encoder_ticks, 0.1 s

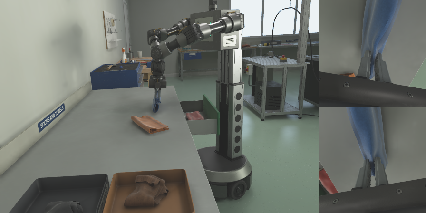R joints 80 -4 -110 71 -67 -8 102, 534 -3 908, 9 0 -100, 89 -45 8, 10. L joints 83 12 -115 64 -58 5 28, 614 147 908, 5 -6 -100, -89 45 -8, 10. Torso joints 868. Base. Camera 1346 1633 1321, -43 -86 -27, -89 46 -5
2962,2008,796,2853,1281,1959,3210,10,2992,2181,741,2775,1383,2099,2368,10,868,0,0,2048

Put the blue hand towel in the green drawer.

2985,2010,799,2937,1271,1945,3281,6,3016,2243,755,2901,1374,2070,2420,6,868,0,0,2048
